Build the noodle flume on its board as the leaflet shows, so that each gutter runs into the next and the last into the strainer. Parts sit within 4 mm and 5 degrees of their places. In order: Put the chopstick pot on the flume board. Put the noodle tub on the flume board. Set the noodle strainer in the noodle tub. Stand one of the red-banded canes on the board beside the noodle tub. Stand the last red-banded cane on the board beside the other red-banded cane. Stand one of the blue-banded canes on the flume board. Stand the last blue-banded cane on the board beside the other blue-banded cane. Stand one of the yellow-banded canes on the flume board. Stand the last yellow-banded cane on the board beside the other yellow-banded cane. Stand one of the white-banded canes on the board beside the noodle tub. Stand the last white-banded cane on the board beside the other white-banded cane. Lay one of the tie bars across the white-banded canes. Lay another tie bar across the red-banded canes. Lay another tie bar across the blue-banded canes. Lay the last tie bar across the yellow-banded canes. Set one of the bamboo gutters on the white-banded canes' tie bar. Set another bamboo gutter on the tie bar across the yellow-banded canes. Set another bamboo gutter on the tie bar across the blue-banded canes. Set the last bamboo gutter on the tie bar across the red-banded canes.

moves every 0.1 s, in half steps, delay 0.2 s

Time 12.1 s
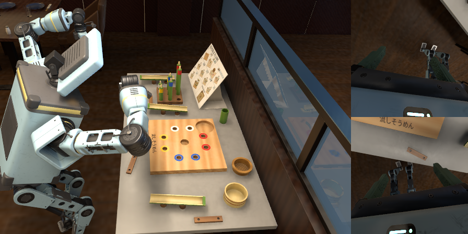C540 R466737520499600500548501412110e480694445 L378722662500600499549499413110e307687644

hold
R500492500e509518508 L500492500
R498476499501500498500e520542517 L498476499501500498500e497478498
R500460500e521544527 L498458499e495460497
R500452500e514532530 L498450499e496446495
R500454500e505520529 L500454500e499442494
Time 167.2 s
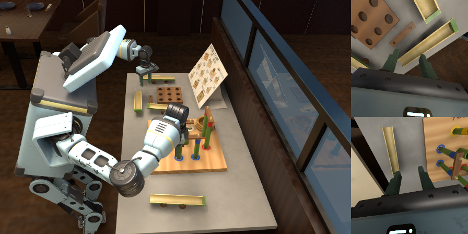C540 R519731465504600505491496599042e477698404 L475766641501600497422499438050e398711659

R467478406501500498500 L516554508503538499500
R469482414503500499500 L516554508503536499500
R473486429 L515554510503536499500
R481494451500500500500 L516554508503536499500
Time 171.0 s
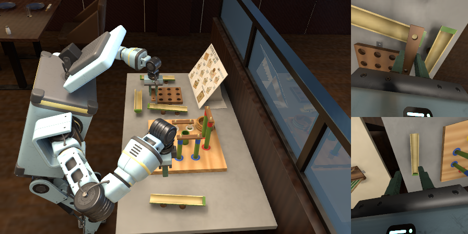C540 R508725436506600506491494599042e454701383 L488770619500600501400500493025e417713653

L526470394
L526470394e570486449
L526472394
L527474392
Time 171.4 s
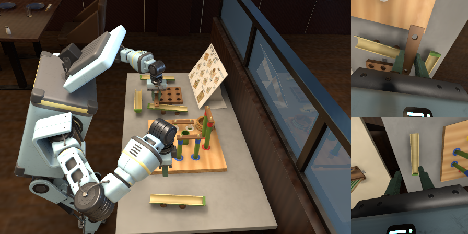C540 R508725436506600506491494599042e454700383 L494762594500600500400500493025e435712642

L526478391
L527478392
L527484392500498500500e560486419
L526490391e555488416
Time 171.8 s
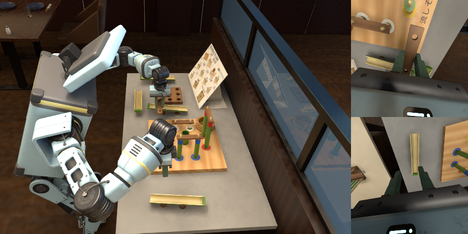C540 R508726436506600506491494599042e454700383 L499757573500600500400500493025e446710631

L524502397e546496418
Re497494498 L521512409498500499500e536504423
R500500500 L515520439
L508526468
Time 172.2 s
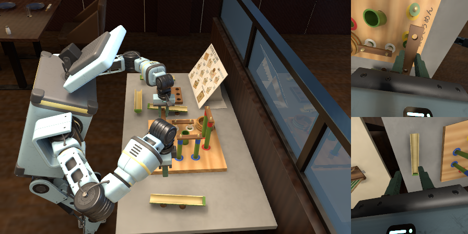C540 R508726436506600506491494599042e454701383 L504756550500600501400500492025e458708613

L502520489
L501506498
hold
L500500500
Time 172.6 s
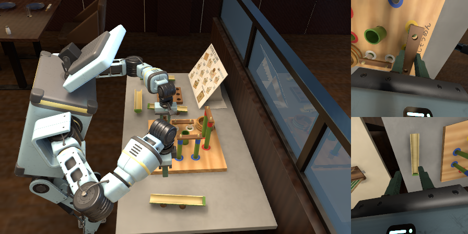C540 R508726436506600506491494599042e454700383 L506760541500600500400500492025e461711606

hold
L501508498
L501518498503500499500
L501524498
L503526499
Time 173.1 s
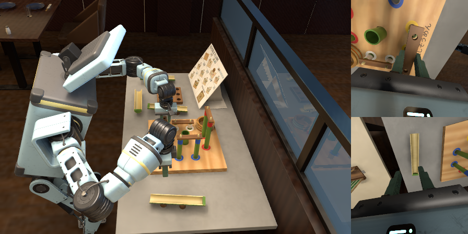C540 R508726436506600506491494599042e454700383 L506761541500600500400500492025e461711605

L502528501
L499526502
L499522502
L500518500
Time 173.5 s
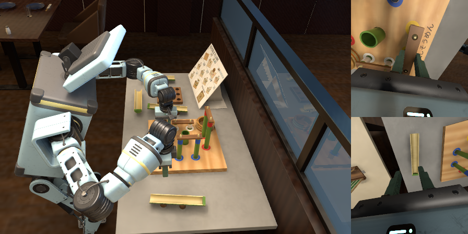C540 R508726436506600506491494599042e454700383 L506767541501600501400501492025e461714605

L500512500
hold
hold
L500502500500500500517
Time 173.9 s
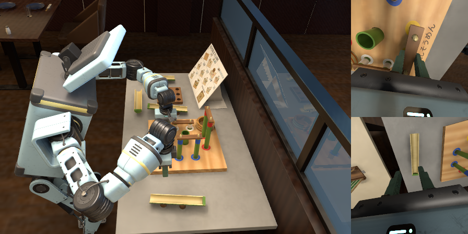C540 R508726436506600506491494599042e454700383 L506770541501600501400501492025e461716605

hold
hold
hold
L500496500
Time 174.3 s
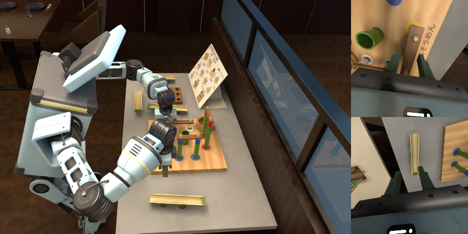C540 R508726436506600506491494599042e454700383 L506770541501600501400501492042e461716605

L500482500
L502468501
L501460506500496500500
L501462513500488500500
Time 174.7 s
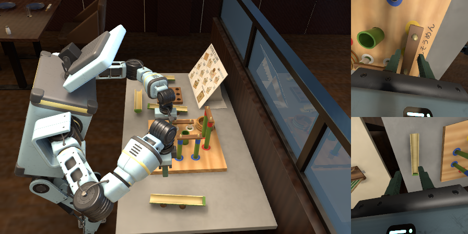C540 R508726436506600506491494599042e454700383 L506767541501600501400501492042e461715605

L506468532500478500500e492478524
L508474552499470502530e488480535
L510480563499464502500
L511484566500464500500
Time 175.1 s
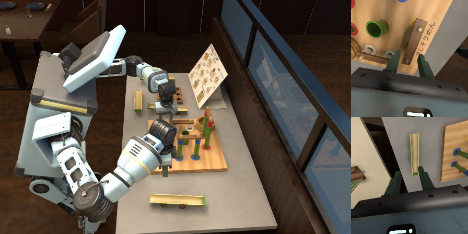C540 R508726436506600506491494599042e454700383 L507760546501600501402501481042e461711607

L511490566500464500500
L511492566500464500500
L511504566500464500500
L513514567502462501500
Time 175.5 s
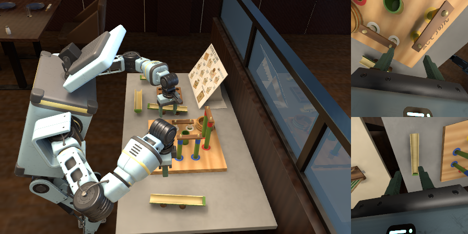C540 R508726436506600506491494599042e454700383 L510757560501600501411501455072e457709616

L512522564502462501500
L511526561500464500500
L511528561500464500500e481506526
L510526563500464500500
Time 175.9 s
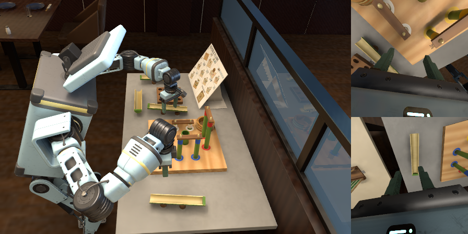C540 R508726436506600506491494599042e454700383 L512760574500600501427501432072e453711622

L510522563500464500500
L509524565500464500500
L512524564500464500500
L513524562500464500500
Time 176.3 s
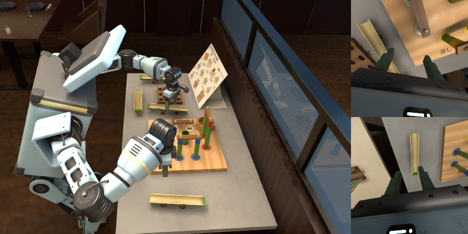C540 R508726436506600506491494599042e454700383 L515766589500600500451500413072e448713629

L510524563500462500500
L510522563500462500500
L510524563500464500500
L510526560500466500500
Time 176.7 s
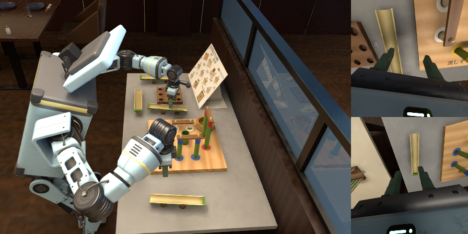C540 R508726436506600506491494599042e454700383 L518770601500600500473500404072e446715631

L508522547500472500500e495502504
L506518532501480498500
L504510517503488499500
hold
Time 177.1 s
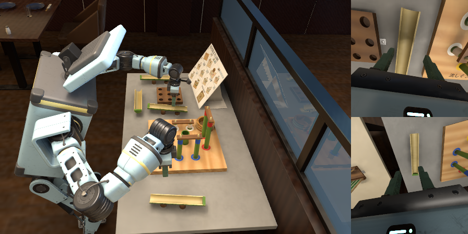C540 R508725436506600506491494599042e454700383 L520776613500600500498500400072e444717633

L501500498500500500500
hold
L498502499
L494510501
L489524503
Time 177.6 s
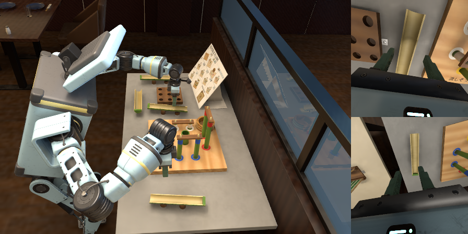C540 R508726436506600506491494599042e454700383 L520776614500600500500500400072e444718632

L483538504500502500500
L481546504
L483548504
L489546503
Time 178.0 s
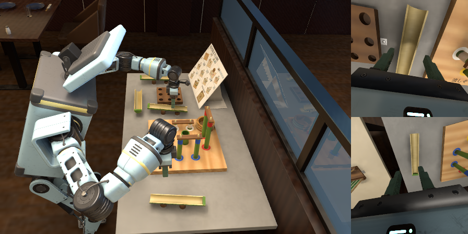C540 R508726436506600506491494599042e454700383 L518781614500600500499500400072e443720634

L494538501
L500528500
L500516500
hold
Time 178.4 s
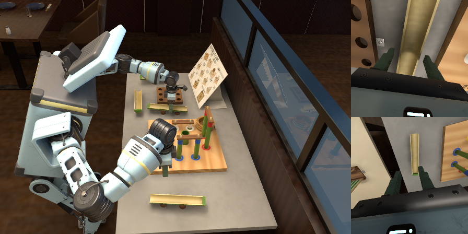C540 R508726436506600506491494599042e454700383 L515791614500600500499500400072e441725634

hold
L501498498500500500460
L501500498500500500460
L500500500500500500460
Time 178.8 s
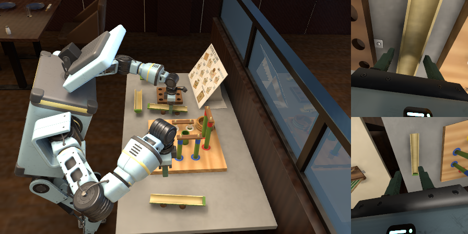C540 R508726436506600506491494599042e454700383 L515793614500600500499500400072e441725634

L500500500500500500460
L500500500500500500490
L500500500500500500490
L500500500500500500490
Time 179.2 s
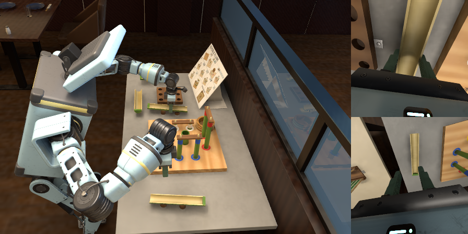C540 R508726436506600506491494599042e454700383 L515793614500600500499500400047e441725634

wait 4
L500482500
L500466500
L503452499e502472508
L503448495
L508442479
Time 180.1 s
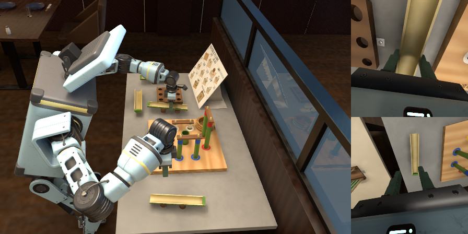C540 R508726436506600506491494599042e454700383 L516788614500600500499500400047e441724635

L515440460500498500500
L523438444499496502500
L528436433499494502500
L531444427
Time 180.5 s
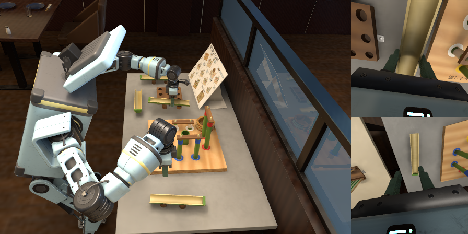C540 R508725436506600506491494599042e454700383 L518776609500600500500500400047e443718634

L530460425500496500500
L535472418500496500500e543480439
L536478412500496500500e544482429
L536484412500496500500e542486425
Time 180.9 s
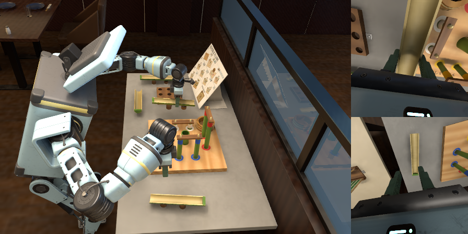C540 R508726436506600506491494599042e454700383 L524765593500600500504500400047e451714625

L533492421500496500500
L524498442500496500500
L516500463
L506504483
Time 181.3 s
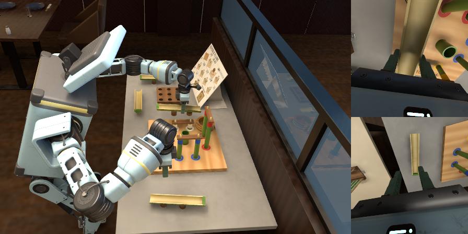C540 R508726436505600506491494599042e454700383 L531762575499600500507500400047e460711609

hold
hold
hold
L501512503
L501524503502500501500
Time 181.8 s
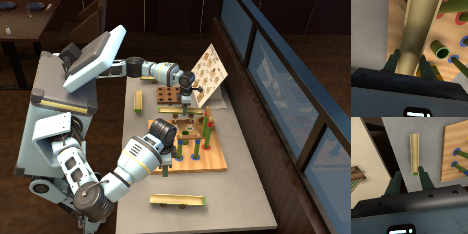C540 R508726436506600506491494599042e454700383 L533762572500600500507500400047e462711604

L501532503
L500532500501500498500
L500530500
L500524500
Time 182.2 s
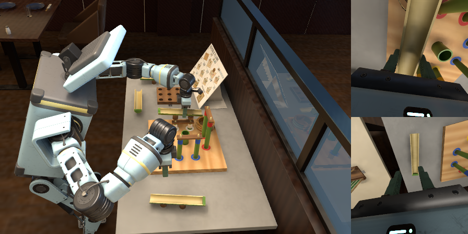C540 R508726436506600506491494599042e454700383 L533767572499600500507501400047e462713604

L500514500
L500506500
hold
hold
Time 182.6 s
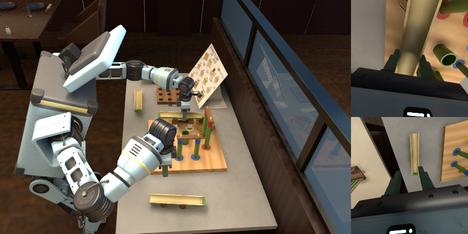C540 R508726436506600506491494599042e454700383 L533772572500600500507500400047e462716604

L499504502502500501517
hold
hold
hold
L501488498
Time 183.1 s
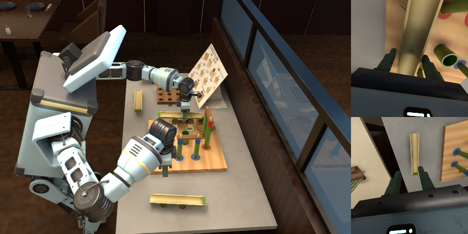C540 R508726436506600506491494599042e454700383 L533772572500600501507501400064e462716604

L501474498
L499464502
L493466507500504500500
L483470520498514499500
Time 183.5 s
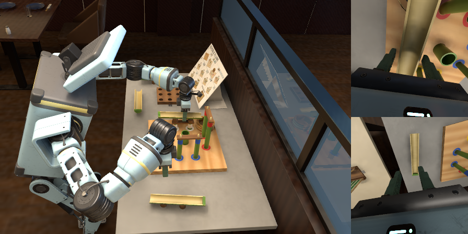C540 R508726436506600506491494599042e454700383 L533770572500600501507501400064e462715604

L467474538498524499500e476484561
L453476553500530500500
L444480559500534500500
L440484562499536502508
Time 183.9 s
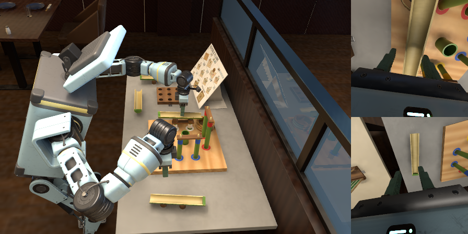C540 R508726436506600506491494599042e454700383 L529763576501600501498501400064e459712611

L442484563499538502500
L442488563500538500500
L441490564500538500500e443492566
L439496563499536502500
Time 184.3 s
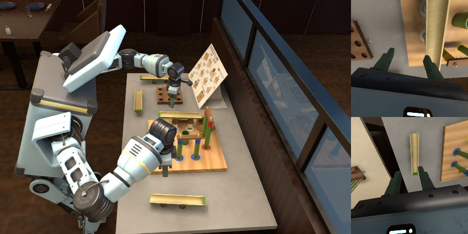C540 R508726436506600506491494599042e454700383 L517759590500600501471501404072e449711628

L440504562499536502500
L440516562500536500500
L443524561500536500500
L444528559500536500500
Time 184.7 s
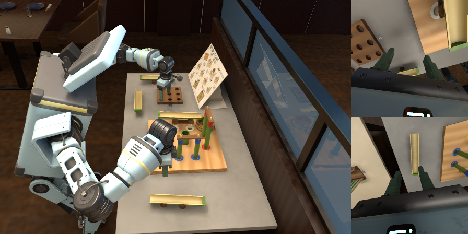C540 R508726436506600506491494599042e454700383 L504758603500600500446500416072e436710642

L441528560500538500500
L441526560500538500500
L441522560500536500500e428496533
L440522562502536501500
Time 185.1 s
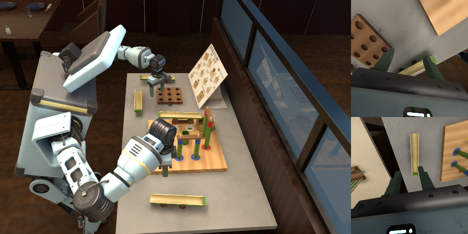C540 R508726436506600506491494599042e454700383 L492764616501600500425501434072e421713651

L440520562502536501500
L443520561500536500500
L442520563500538500500
L441522560500536500500
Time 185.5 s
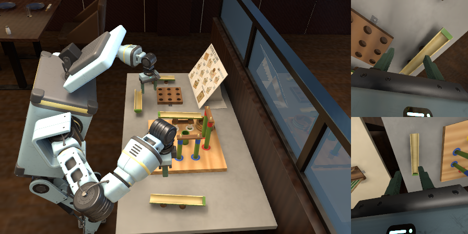C540 R508726436506600506491494599042e454700383 L479769630500600500410501457072e406712657

L442522558500536500500
L452520550500530500500
L466518535502522501500
L480512521502514501500
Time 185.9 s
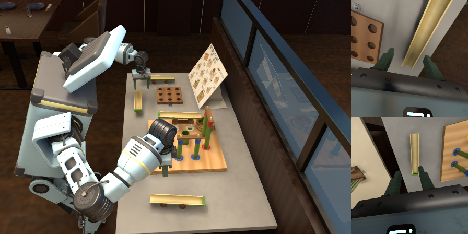C540 R508726436506600506491494599042e454700383 L467774643501600500401501483072e390712660

L493506507
hold
hold
hold
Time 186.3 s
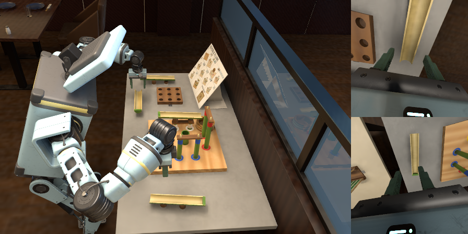C540 R508726436506600506491494599042e454700383 L462777648500600500400500495072e385711660

L502510489
L502522478
L501536465499500502500
L502544459499498502500
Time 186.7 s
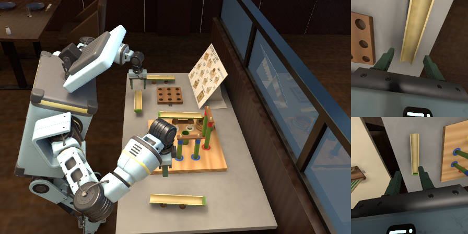C540 R508726436506600506491494599042e454700383 L462778646500600500400500494072e385712660

L502548463
L500548474
L501542487
L500532496
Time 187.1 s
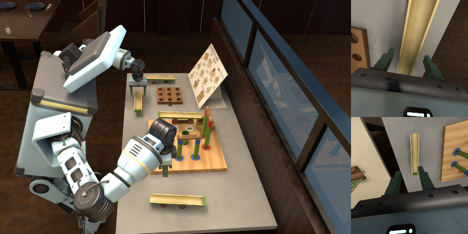C540 R508726436506600506491494599042e454700383 L462787639500600500400500493072e389714660

L500518500e504496500
L500506500
hold
L500500500500500500460
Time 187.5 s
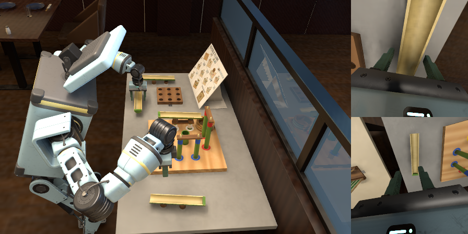C540 R508726436506600506491494599042e454700383 L462793638500600500400500493072e391716660

L500500500500500500460
L500500500500500500460
L500500500500500500460
L500500500500500500490
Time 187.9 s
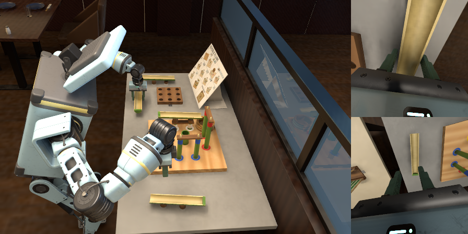C540 R508726436506600506491494599042e454700383 L462793638500600500400500493049e391716660

L500500500500500500490
L500500500500500500490
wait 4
L500482500
L500464500
L501454498
L501454494
